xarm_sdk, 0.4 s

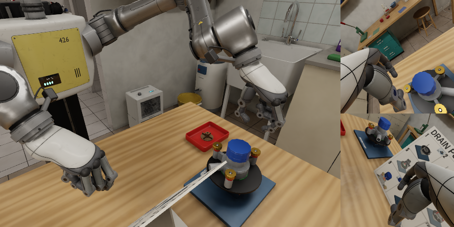R 601 -178 133, 1 0 -100, 90 43 0, 23, tips 15 24 122, 17 78 124, 7 47 80, -11 44 71. L 801 158 195, -1 1 -100, -99 10 1, 18, tips 16 -27 122, 18 -75 124, 7 -47 80, -11 -44 71. Base. Camera 899 -278 477, -55 65 -53, 76 65 0
right.set_servo_cartesian([600.6, -177.6, 132.6, 179.8, 0.3, 115.4])
right.set_gripper_position(186)
right.move_thumb(15.3, 23.7, 122.3)
right.move_index(16.9, 77.8, 123.6)
right.move_middle(7.0, 47.3, 79.7)
right.move_ring(-10.6, 43.8, 71.0)
left.set_servo_cartesian([800.6, 158.0, 194.9, 179.2, 0.6, -95.9])
left.set_gripper_position(147)
left.move_thumb(15.8, -26.5, 121.9)
left.move_index(17.5, -74.6, 123.8)
left.move_middle(6.9, -46.6, 79.9)
left.move_ring(-10.8, -43.8, 70.9)
base.move(0.0, 0.0, 0.0)

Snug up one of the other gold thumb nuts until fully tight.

right.set_servo_cartesian([600.8, -177.4, 132.4, 179.8, 0.2, 115.4])
right.set_gripper_position(183)
right.move_thumb(15.0, 24.1, 122.3)
right.move_index(16.6, 77.3, 123.5)
right.move_middle(7.0, 47.3, 79.8)
right.move_ring(-10.6, 43.8, 70.8)
left.set_servo_cartesian([817.6, 166.9, 136.6, 179.7, -0.1, -116.6])
left.set_gripper_position(145)
left.move_thumb(15.9, -26.5, 122.3)
left.move_index(17.5, -74.8, 123.8)
left.move_middle(6.9, -46.7, 80.0)
left.move_ring(-10.8, -44.0, 70.8)
